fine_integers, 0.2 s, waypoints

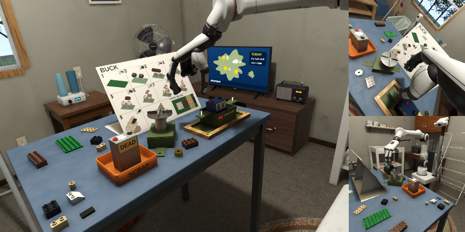R 643 126 172, 2 -1 -100, 93 38 1, 78, tips 21 17 177, 33 116 178, 9 116 178, -14 57 94, -31 56 84. Base. Camera 70 690 398, 71 -60 -37, -67 -74 -9
64314,12560,17221,17439,25900,-7,7772,2113,1692,17659,3332,11573,17843,904,11614,17835,-1402,5716,9396,-3073,5597,8438,0,0,0

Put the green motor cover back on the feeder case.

66783,21501,17704,13654,28177,129,7780,2122,1703,17661,3332,11565,17842,900,11603,17831,-1410,5753,9363,-3049,5601,8453,16,12,1
